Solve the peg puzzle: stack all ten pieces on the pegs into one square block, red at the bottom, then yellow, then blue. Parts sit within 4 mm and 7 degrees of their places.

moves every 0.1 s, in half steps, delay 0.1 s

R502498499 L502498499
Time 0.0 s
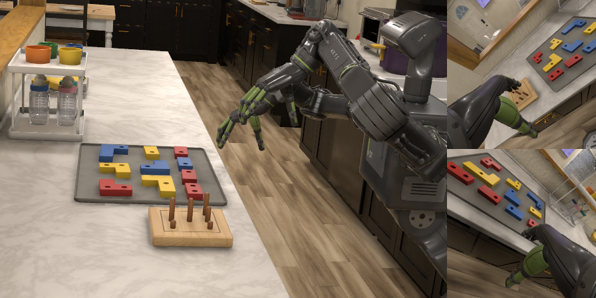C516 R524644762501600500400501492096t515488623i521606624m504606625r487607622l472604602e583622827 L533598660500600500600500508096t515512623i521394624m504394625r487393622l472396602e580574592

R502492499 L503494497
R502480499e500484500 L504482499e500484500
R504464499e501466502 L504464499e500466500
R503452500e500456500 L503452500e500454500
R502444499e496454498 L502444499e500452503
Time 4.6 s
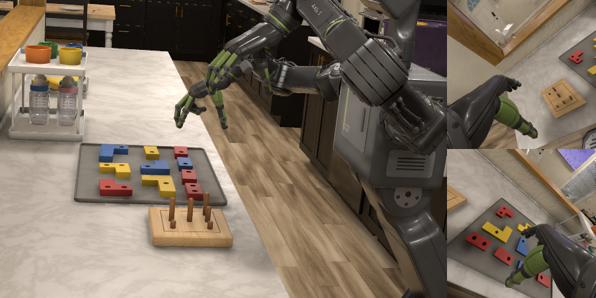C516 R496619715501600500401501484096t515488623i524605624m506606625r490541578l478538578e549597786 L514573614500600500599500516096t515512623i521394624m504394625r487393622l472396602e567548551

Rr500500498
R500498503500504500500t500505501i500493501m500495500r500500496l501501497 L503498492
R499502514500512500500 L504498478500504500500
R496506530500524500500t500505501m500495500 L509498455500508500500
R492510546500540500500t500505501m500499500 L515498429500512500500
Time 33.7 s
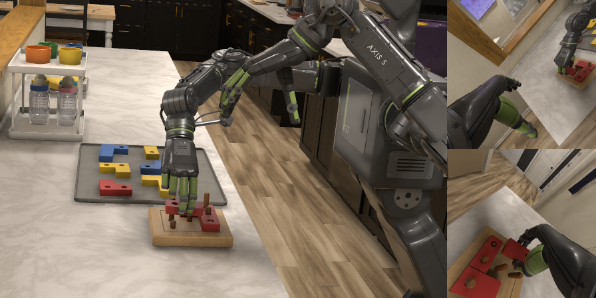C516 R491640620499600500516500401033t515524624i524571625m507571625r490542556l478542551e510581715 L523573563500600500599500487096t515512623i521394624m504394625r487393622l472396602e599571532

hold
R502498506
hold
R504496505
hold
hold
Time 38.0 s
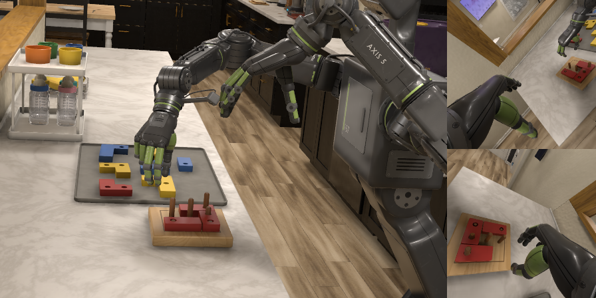C516 R474632644502600500464500407048t515515624i524578625m507579625r490540566l479539559e512570735 L522573564500600500599500487096t515512623i521394624m504394625r487393622l472396602e599570532

R427500605501568502500e518472540
R424500605501568502500e514476525
R423502606501568502500e511484519
R426506604500568500500e506492510
R432514599500564500500e501502504
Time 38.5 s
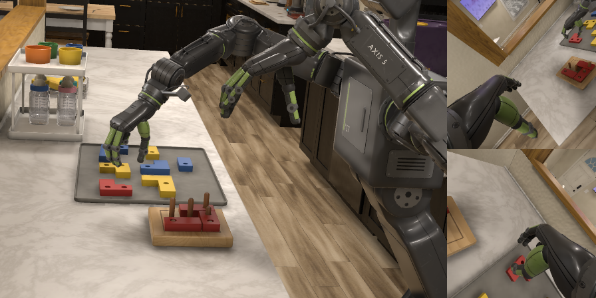C516 R451633674501600500413501450048t515515624i524578625m507579625r490540566l479539559e517563746 L523573563500600500599500487096t515512623i521394624m504394625r487393622l472396602e600570532

R451538574501548502500e493518495
R470562545501530502500e490528488
R489564520e488542492
R497544505e492542499
R503522503
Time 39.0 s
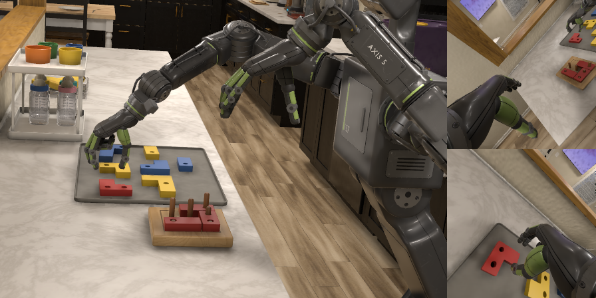C516 R441644688501600500402501479048t515515624i524578625m507579625r490540566l479539559e516568745 L523573563500600500599500487096t515512623i521394624m504394625r487393622l472396602e600570532

hold
hold
hold
hold
R500498500
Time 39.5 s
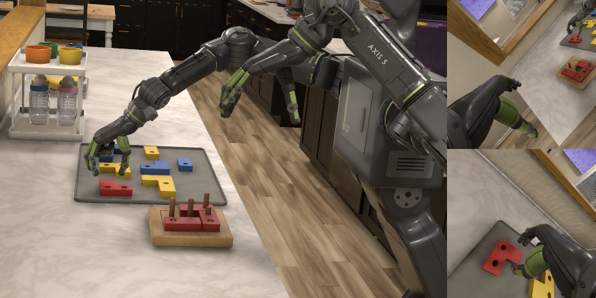C516 R441647688500600500402500479048t515515624i524578625m507579625r490540566l479539559e515571745 L523573563500600500599500487096t515512623i521394624m504394625r487393622l472396602e600570532

R502498499500502500500
hold
hold
hold
R501508504498500501500
R500518506
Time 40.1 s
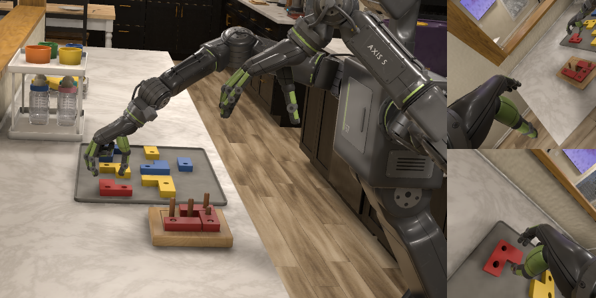C516 R441647688500600500402501480048t515515624i524578625m507579625r490540566l479539559e515571745 L523573563500600500599500487096t515512623i521394624m504394625r487393622l472396602e600570532

R500526506
R500526503
R501522502
R503516500t500506500i500494500m500494500
Rt500502500i500499500m500499500
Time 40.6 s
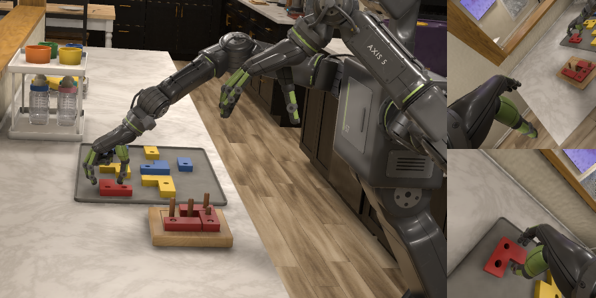C516 R440653688500600500402500480048t515515624i524578625m507579625r490540566l479539559e514575744 L523573563500600500599500487096t515512623i521394624m504394625r487393622l472396602e600570532

R503500503t501509499i499496500m499496499r500500499l500500499
Rt500504500i500495500m500495500r500499500l500500501
Rt500504500i500495500m500495500r500499500l500500501
Rt500499500i500499500m500501500
Rt501508498i499498499m500498499r500501499l500500499
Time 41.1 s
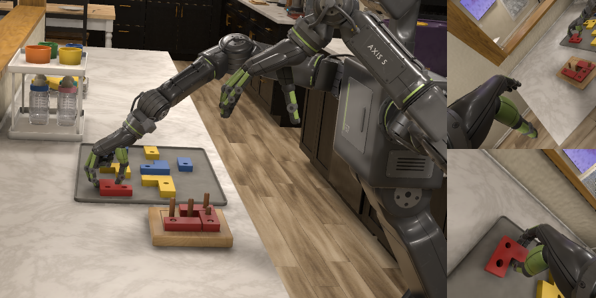C516 R440654688500600500402500480036t515521624i524572625m507572625r490540566l479539560e514575744 L523573563500600500599500487096t515512623i521394624m504394625r487393622l472396602e600570532

Rt501517496i499494498m500494498r500500497l501500497
R501496502t502521495i499490498m500491497
R501482502t501519495m499491497r500500497l501501497
R504462502i499489498m499490497r500500497
R504434502r500500497l500500498
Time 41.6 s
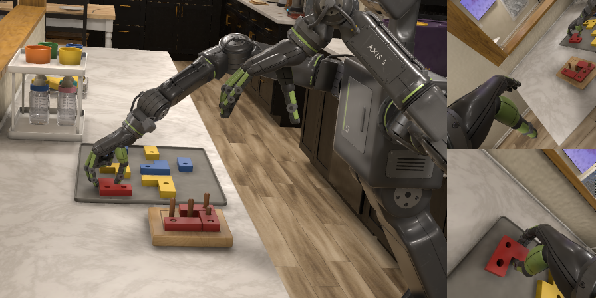C516 R440653688500600500402500480033t515524624i524572625m507572625r490540563l479539557e514575744 L523573563500600500599500487096t515512623i521394624m504394625r487393622l472396602e600570532

R510416496t502519495r500500497l500500498e511458509
R529414472l500500498e509448498
R551428446r500501497l500501498e507450486
R568456420e499462472
R579482408500502500500l500501498e493474458
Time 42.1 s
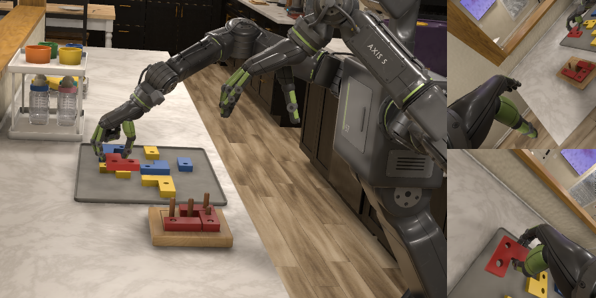C516 R446634682500600499402500480033t515524624i524571625m506572625r490540559l479540553e517563745 L523573564500600500599500487096t515512623i521394624m504394625r487393622l472396602e600570532

R584492404e490480448
R584496404500502500500r500501499e489482438
R586494404500502500500e490484430
R585494406499504498500e491486423
R579494414r499502499l500501499e494490423
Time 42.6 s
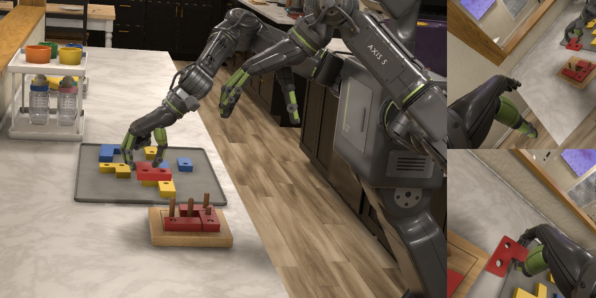C516 R468632657499600500402499482033t515524624i524571625m506572625r490541557l478541552e515557731 L523573563500600500599500487096t515512623i521394624m504394625r487393622l472396602e600570532

R569496424e498492428
R551500446
R531502468
R514504488
R504502499
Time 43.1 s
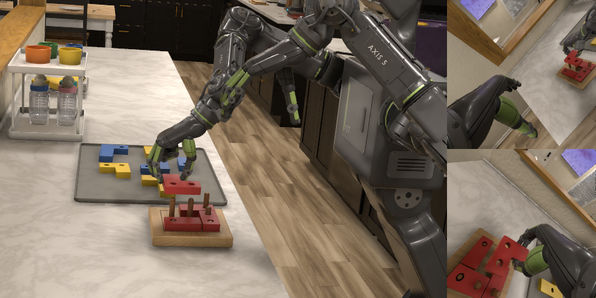C516 R483631639500600500401500483033t515524624i524571625m506572625r490543556l478542551e514555716 L523573563500600500599500487096t515512623i521394624m504394625r487393622l472396602e599570532

R503500503
hold
hold
R501498502
R500498503500502500500
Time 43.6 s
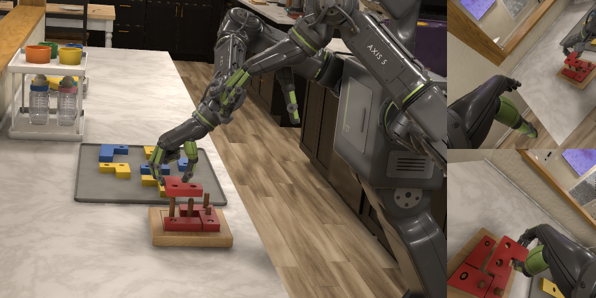C516 R484632638500600499401500483033t515524624i524571625m506572625r490543556l478542551e514556715 L523573563500600500599500487096t515512623i521394624m504394625r487393622l472396602e599570532

R498502504497504500500
R498504507494504500500
R500508506494502500500
R501510504
R501510502
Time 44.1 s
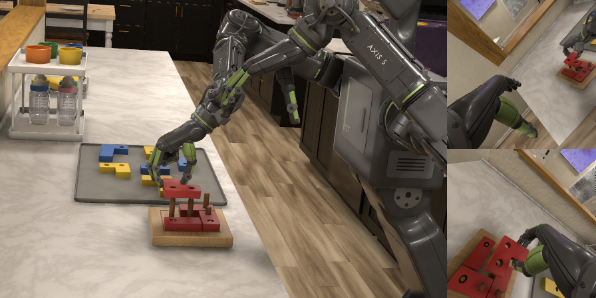C516 R483634638500600497401500486033t515524624i524571625m506572625r490543556l478542551e514557716 L523573563500600500599500487096t515512623i521394624m504394625r487393622l472396602e599570532

R501510502
R503516500
R503522503
R503528503
R501530504
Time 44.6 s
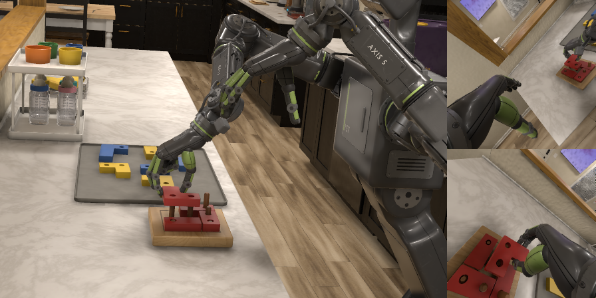C516 R483639638500600497401500486033t515524624i524571625m506572625r490543556l478542551e513560716 L523573563500600500599500487096t515512623i521394624m504394625r487393622l472396602e599570532

R501528502
R501522502
R503512503
hold
hold
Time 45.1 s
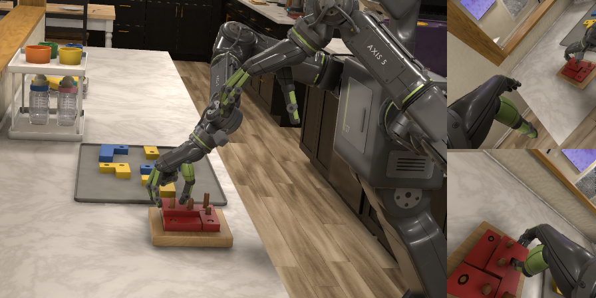C516 R483645638500600497401500486033t515524624i524571625m506572625r490543556l478542551e512564715 L523573563500600500599500487096t515512623i521394624m504394625r487393622l472396602e599570532

hold
hold
R500498503
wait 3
Rt500510498i499495499m500495499
Rt499500500i500499500m500499500
Rt500498500i500502500m500502500
Rt500497500i500504500m500504500
Ri500503500m500503500
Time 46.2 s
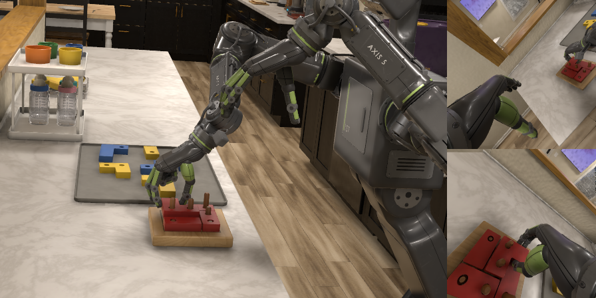C516 R483645638500600497401500486037t515521624i523573625m506573625r490543556l478542551e512564715 L523573563500600500599500487096t515512623i521394624m504394625r487393622l472396602e599570532

Rt500498500m500501500r500500501l500500501
R503490503t500498500r500498504l501498503
R503474503r500499503l501497505
R501450507t500488500i500512500m500511500r500498506l500499503
R502428514500504500500t500476500i500524500m500524500r500500504l501498503
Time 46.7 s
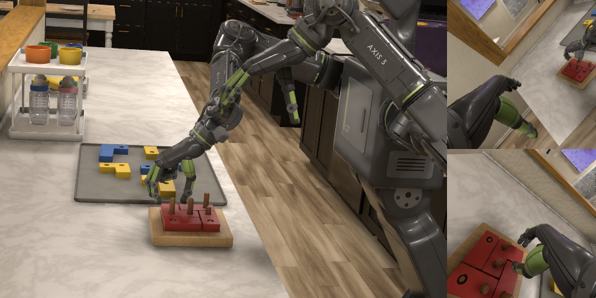C516 R483642639500600497401500486043t515518624i523576625m506576625r490541559l478540555e512563715 L523573563500600500599500487096t515512623i521394624m504394625r487393622l472396602e599570532

R498432544500514500500r500500504l501499503
R488462587500530500500t500488500r500500502
R481488619500540497500m500503500r500500502l500500502e512486572
R479500632500542497500r500500502e514490575
R481500630502542499500l500500501e516496573
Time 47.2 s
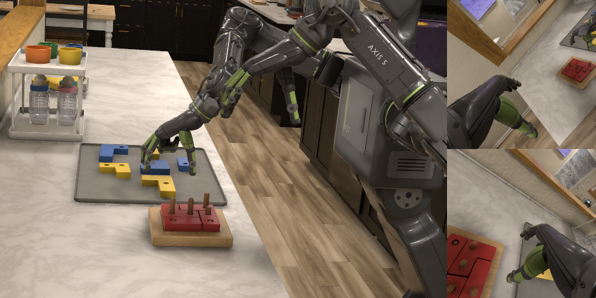C516 R480631658500600497400501509089t515495624i523599625m506599625r490541565l478539558e515556728 L523573563500600500599500487096t515512623i521394624m504394625r487393622l472396602e599570532

R479500629502544499500r500499501e519500571
R481500628502544499500e522502568
R481502628502542499500e525506568
R481500628502542499500e527508564
R479500629502544499500e527510559
